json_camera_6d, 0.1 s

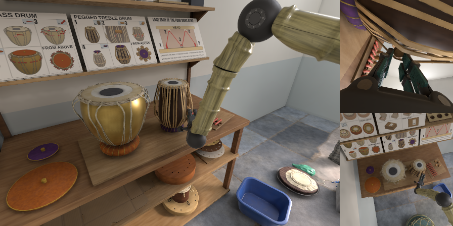R 125 7 958, 4 -46 89, 1 -89 -46, 25. Base. Camera 581, 1 -89 -46
{"arm": {"position": [0.125, 0.007, 0.958], "rotation": [-0.999, -0.026, 0.032, 0.009, -0.887, -0.462], "gripper": 0.025}, "base": [0.000, 0.000, 0.000]}

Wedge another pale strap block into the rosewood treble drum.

{"arm": {"position": [0.124, 0.016, 0.962], "rotation": [-0.999, -0.026, 0.030, 0.009, -0.887, -0.461], "gripper": 0.014}, "base": [0.000, 0.000, 0.000]}
